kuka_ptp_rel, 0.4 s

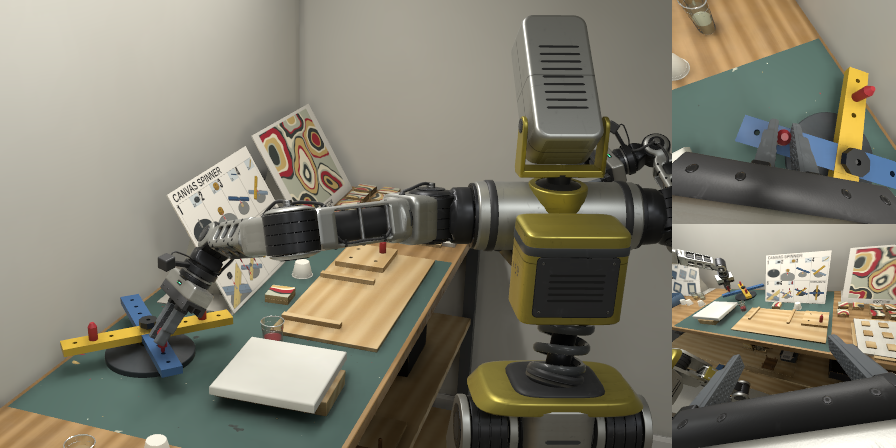R joints 46 38 -18 94 -67 87 -56, 465 -140 275, 0 94 -34, 99 4 11, 110. L joints 78 129 -102 102 -126 74 105, 45 720 99, -30 53 -79, 87 50 0, 16. Torso joints 388. Base. Camera -1421 424 877, 94 -2 -35, -2 -100 1

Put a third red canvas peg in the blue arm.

L: PTP_REL {A1 0.07, A2 -0.20, A3 -0.60, A4 -0.15, A5 -0.22, A6 -0.40, A7 0.38}
L: GRIP(0.5)
